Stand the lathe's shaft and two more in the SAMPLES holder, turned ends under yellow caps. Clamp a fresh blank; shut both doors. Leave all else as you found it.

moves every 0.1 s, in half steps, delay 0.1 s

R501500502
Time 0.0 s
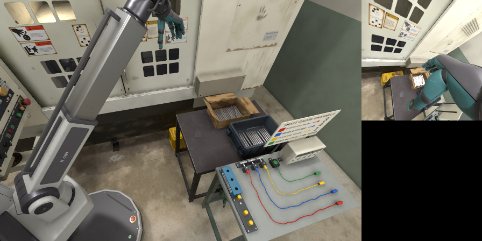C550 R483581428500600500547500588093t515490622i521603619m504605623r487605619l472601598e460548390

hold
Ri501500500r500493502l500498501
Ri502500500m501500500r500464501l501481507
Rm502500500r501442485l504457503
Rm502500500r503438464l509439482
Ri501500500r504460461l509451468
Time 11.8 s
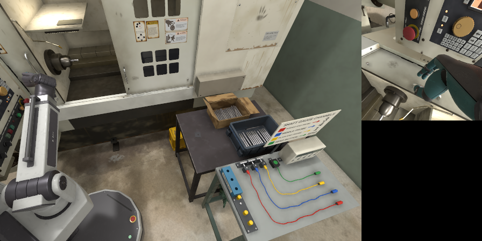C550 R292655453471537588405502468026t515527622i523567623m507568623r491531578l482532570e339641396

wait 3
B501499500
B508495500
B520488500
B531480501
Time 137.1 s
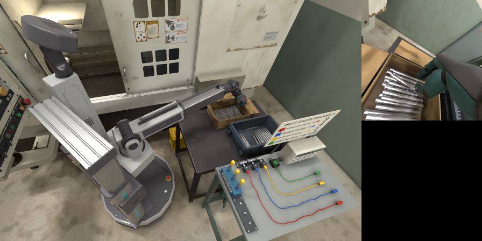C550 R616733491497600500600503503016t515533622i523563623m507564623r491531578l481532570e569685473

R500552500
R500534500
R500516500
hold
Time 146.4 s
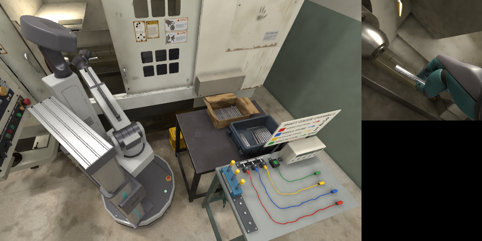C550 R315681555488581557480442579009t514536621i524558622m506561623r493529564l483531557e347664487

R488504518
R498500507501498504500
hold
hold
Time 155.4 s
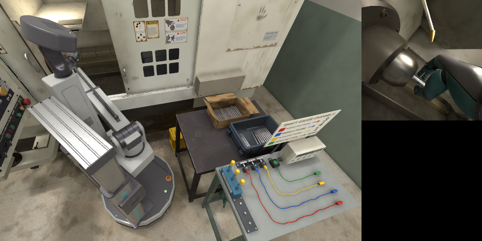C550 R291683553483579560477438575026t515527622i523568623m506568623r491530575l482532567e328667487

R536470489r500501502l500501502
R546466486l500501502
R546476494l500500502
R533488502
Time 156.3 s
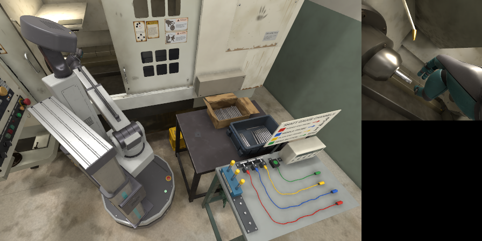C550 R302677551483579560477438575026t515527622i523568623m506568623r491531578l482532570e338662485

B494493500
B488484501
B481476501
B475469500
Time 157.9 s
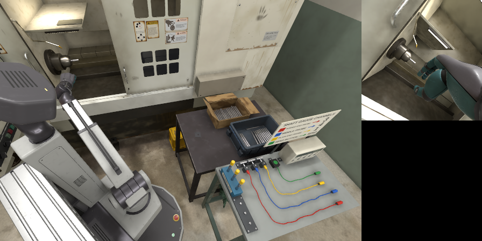C550 R320677472483578560477438575026t515527622i523568623m506568623r491531578l482532570e355662408

B485481500
B492489500
hold
hold
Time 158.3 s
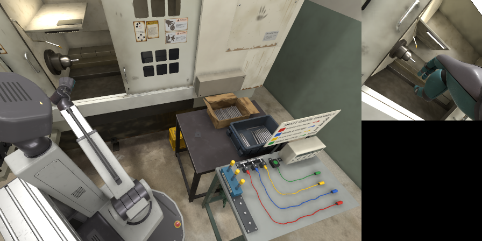C550 R322677464483578560477438575026t515527622i523568623m506568623r491531578l482532570e358662398

hold
hold
hold
hold
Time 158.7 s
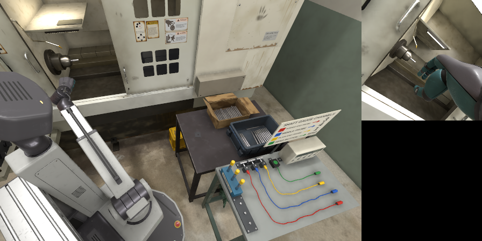C550 R322677464483579559477438575026t515527622i523568623m506568623r491531578l482532570e358662397

R502496491500494500500
R499492482501484498500
R497486464503470497500
R492484446505460495500
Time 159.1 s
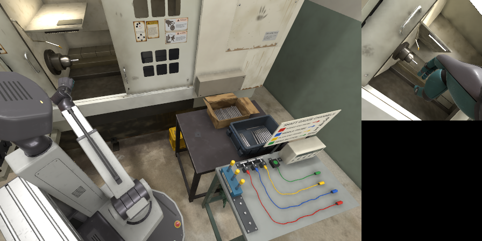C550 R321676461479578558470438572026t515527622i523568623m506568623r491531578l482532570e360662396

R489480433509454494500
R485478427511448495500
R484480423516448498500
R481482420518448499500
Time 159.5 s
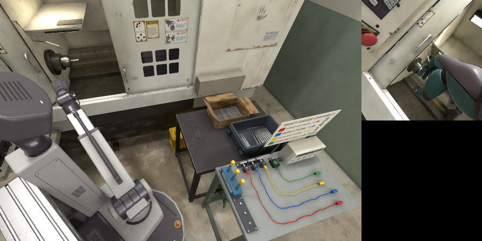C550 R318672446463575554445435552026t515527622i523568623m506568623r491531578l482532570e370660390

R479484419519448501500
R477488421519448503500
R480494425522450505500
R481496428522450507500
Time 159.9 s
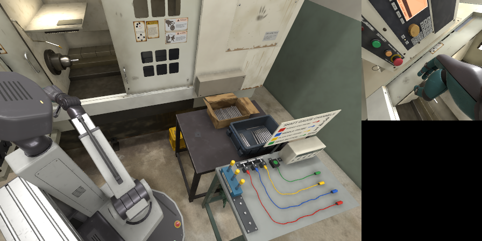C550 R312669428443567548431429518026t515527622i523568623m506568623r491531578l482532570e377663385

R480500431523450510500
R481504435524450514500
R484508440525452516500
R485512444524454521500
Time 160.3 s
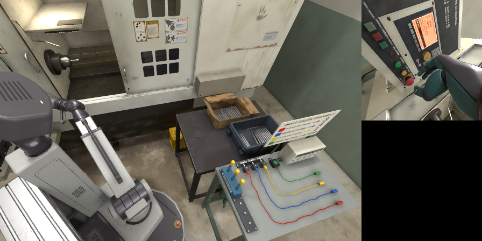C550 R307669413424554536437425480026t515527622i523568623m506568623r491531578l482532570e379668385

R484518446524456523500
R485522450525458526500
R486526452524458529500
R486528454522460529500
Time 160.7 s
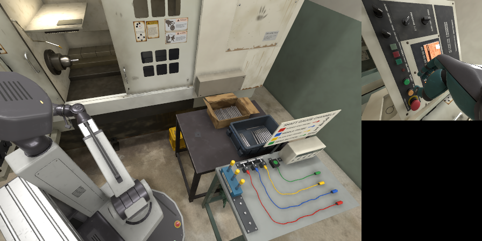C550 R303673400408534518462423449026t515527622i523568623m506568623r491531578l482532570e377679389

R487530458522462529500
R489528464521466526500
R491522473515474519500
R495514483509482512500
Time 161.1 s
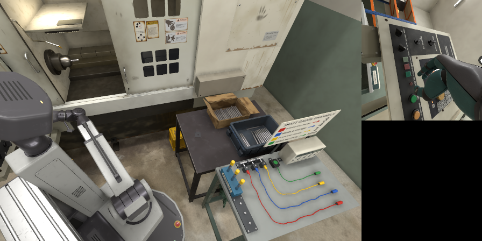C550 R299678391401513498492428431026t515527622i523568623m506568623r491531578l482532570e369691395

R500506492504492507500
R501500498
R502498499500498500500
hold
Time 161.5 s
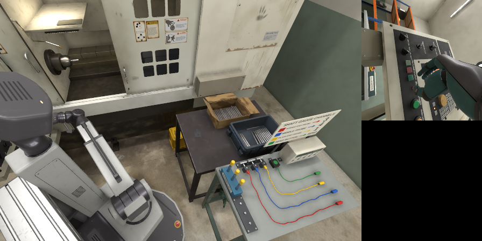C550 R299679389401508493499429429026t515527622i523568623m506568623r491531578l482532570e366694397

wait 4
R504498499
hold
hold
hold
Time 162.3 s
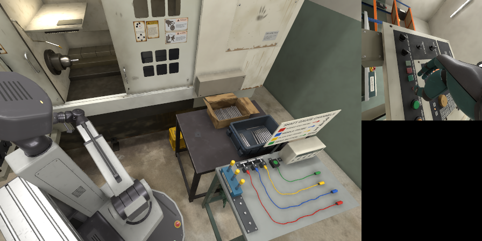C550 R299679389401509492499429429026t515527622i523568623m506568623r491531578l482532570e366694397

R485502498
R468504496
R455504493502500499500
R453502494
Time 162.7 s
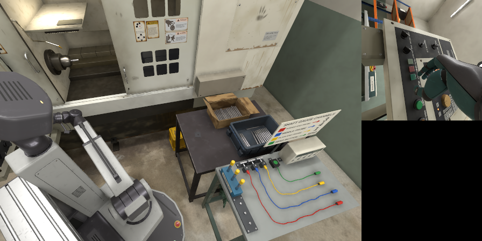C550 R294680388401509492500429429026t515527622i523568623m506568623r491531578l482532570e362694397

R463500493
R478500493
R491498496
R496500499500502500500
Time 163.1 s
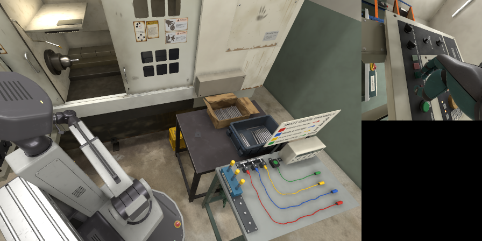C550 R287680387401509492500430429026t515527622i523567622m506568623r491531578l482532570e355694396

Ri501502501
hold
R498500501t500498500i501505501m500503500
R511500503t500497500i501507501
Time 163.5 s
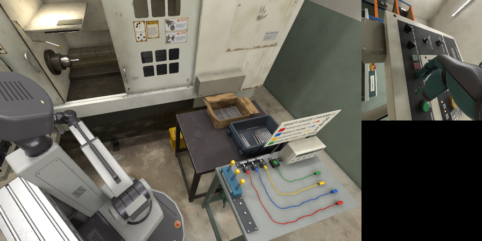C550 R287680387401509492500430429026t515527622i524567623m506568623r491531578l482532570e355694396

R527498509
R545490523503508497500i500506500
R552480540509516494500i500500499
R527464557515526488500i499498499
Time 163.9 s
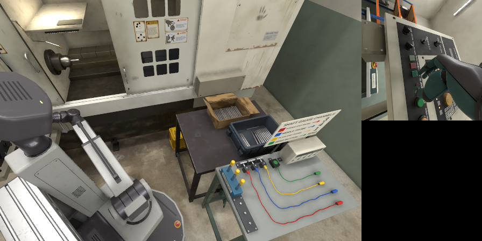C550 R293679391401511496495431428033t515524622i524574624m506571623r491531578l482532570e360693397

R499452568520538482500
R486446574522544480500
R485446576524546479500
R483448577524546481500
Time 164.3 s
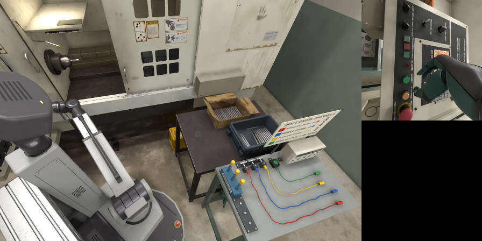C550 R293670407406522526466445424033t515524622i523571623m506571623r491531578l482532570e366679399

R483448577526546481500
R483448579527546483500
R483450579527546485500
R481452579527546485500
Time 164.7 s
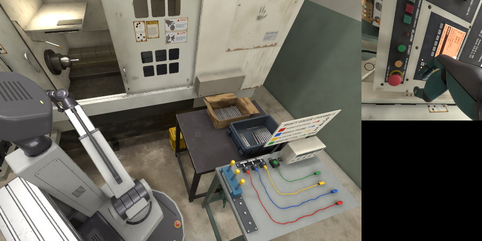C550 R289660425424526559435466432033t515524622i523571623m506571623r491531578l482532570e363662399

R482454581527546485500
R483456585529546486500
R483458587532544488500
R477462587534542489500
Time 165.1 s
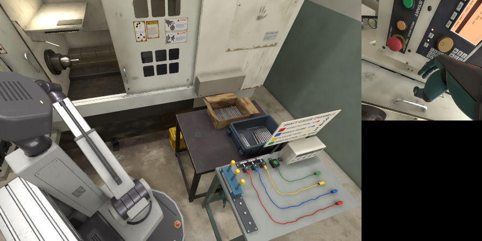C550 R285650444451518585413487452033t515524622i523571623m506571623r491531578l482532570e354651400

R470466582535536491500
R470476576526524495500
R477488570512512499500
R484496558
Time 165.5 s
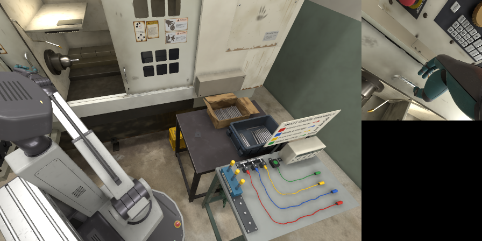C550 R280644462471501596404500471033t515524622i523571623m506571623r491531578l482532570e340648406

R488498542
R495498522
hold
hold
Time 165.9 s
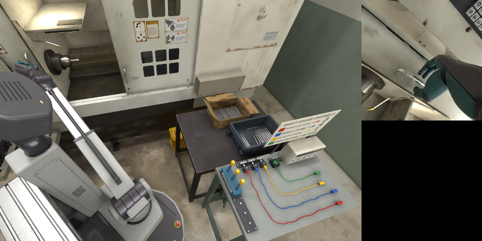C550 R277643470472500596404500472033t515524622i523571623m506571623r491531578l482532570e336648414

Rt500502500m500499500
Rt500505500i500497500m500496500
hold
Rt500505500i500497500m500496500
Rt500504500i500497500m500496500
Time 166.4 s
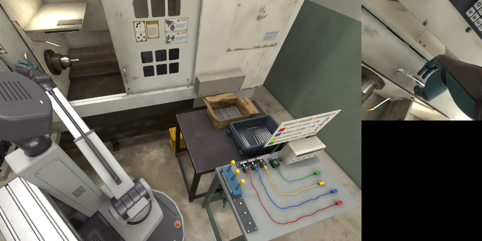C550 R277643470472500596404500472026t515527622i523569623m506568623r491531578l482532570e336648414

Rt500504500i500497500m500496500
Rt500504500i500497500m500496500
Rt500499500i500497500m500496500
Rt500499500i500497500m500496500
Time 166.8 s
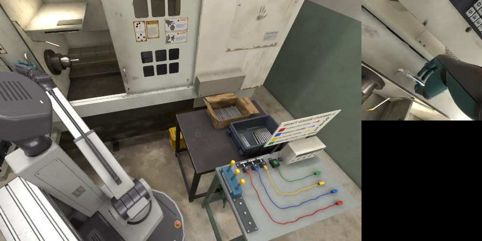C550 R277643470472500596404500472019t515531622i523566623m506563623r491531578l482532570e336648414

Ri500497500m500496500
Ri500496500m500495500
Rm500496500
Ri500496499m500495500
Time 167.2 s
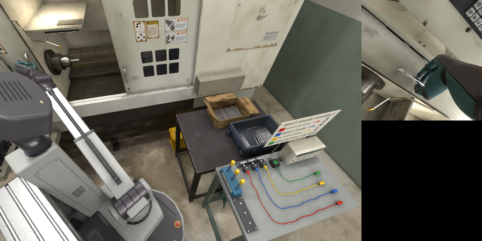C550 R277643470472500596404500472015t515530622i523562623m506558623r491531578l482532570e336648414

Ri500496499m500495500
hold
Ri500501500m501500500
hold
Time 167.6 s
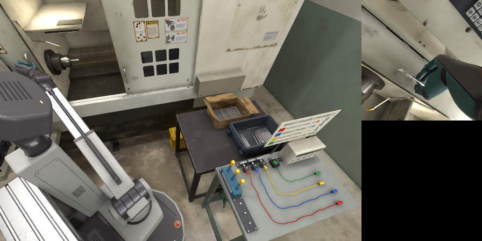C550 R277643470472500596404500472011t515530622i523558622m506554623r491531578l482532570e336648414

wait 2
Ri500502501
Rt501514496i500499500m499493497r500500498l501500499
Rt503526490i499493498m498488494r500499496l501499496
R507498502t504534484i498487496m498483491l502499496
R517498504t504531485i498489496m498483490r500499496l502499496
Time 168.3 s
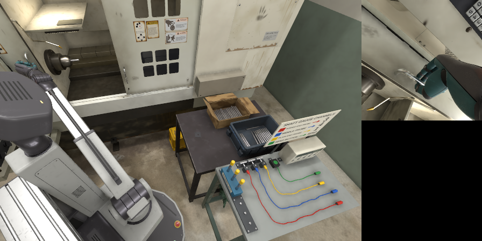C550 R277643470472500596404500472007t515533622i523558622m506554623r491531577l482532569e336648414

R537498507m499481489r500499496l502500496
R575498518t504525487i498488496m498478487r500499496l501499496
R615498530t504524486i498486495m497478488r500499496l501499496
R642498539m497473487r500499496l500499496
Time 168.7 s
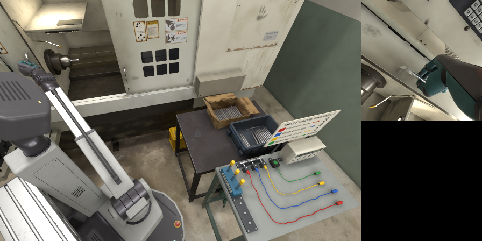C550 R282643471471501596404500471004t515545619i524565623m507563626r491530573l484531563e342648415

R652500543t503517490r500499496
R649500542m496471486r500499496
R643500541t503519489i497481495r500499496l500501498
R639500540m497474487r500500496
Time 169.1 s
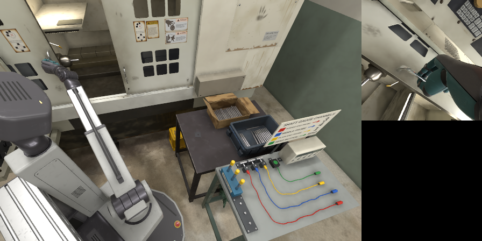C550 R311643480471500596404500471004t516545618i524565623m508563626r492528569l483530559e367648421

R639500540t503520488i498482495
R643498541
R645498543r500500497
R647498542
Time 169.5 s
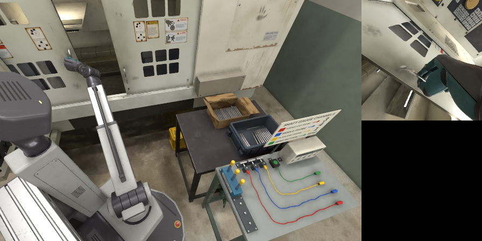C550 R338643487471501596404500471004t516546618i524566623m507564627r492528566l483531557e391649427

R645500543
R643500541
R639500540
R619500535
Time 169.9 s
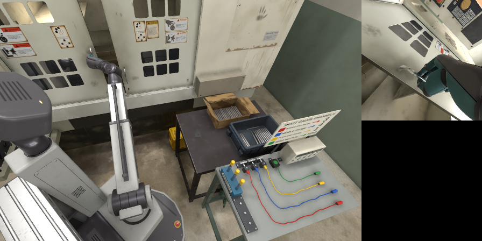C550 R366643496471500596404500471004t516545618i524565623m507563626r492528565l483531557e415649434

R594500527
R563500519
R542498512
R531498508t503523487i497484496m498477489r500501498
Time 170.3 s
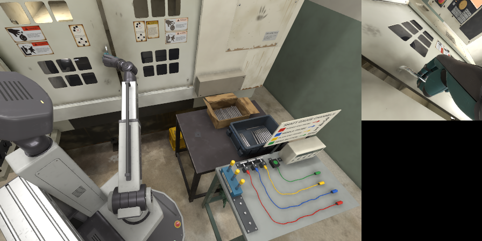C550 R385643501471500596404500471004t516544618i524564623m507562626r492528565l483531557e431649438

R529500509
R525500508
Rt503521488i498482495m498475488
hold
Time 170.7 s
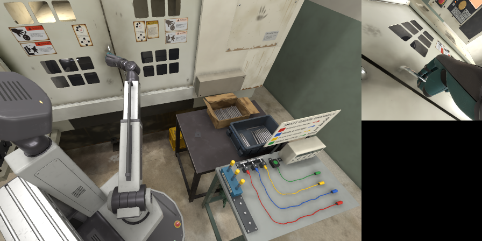C550 R389644502471501596404500471004t516545618i523565623m506563626r492529564l483531557e434649439

hold
Rt501511494i498491498m498487495r500500499
Rt499500500i499500500m499500500r500500501l501500500
Rt499499500i499500500m499500500r499500500l501500500
Ri500499500m499499500r500500499l499500500
